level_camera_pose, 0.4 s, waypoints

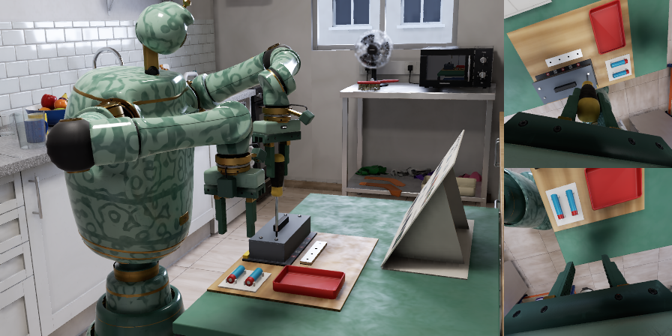R -43 391 1094, 0 100 1, 92 0 -38, 50. L 49 339 1341, -2 100 -6, -79 -6 -61, 29. Base. Camera 568, -1 24 97, 100 3 0
R489598523500600501592500462050 L512585585498600494421494439029 B500500500

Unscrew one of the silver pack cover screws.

L512585585496600495404498527019
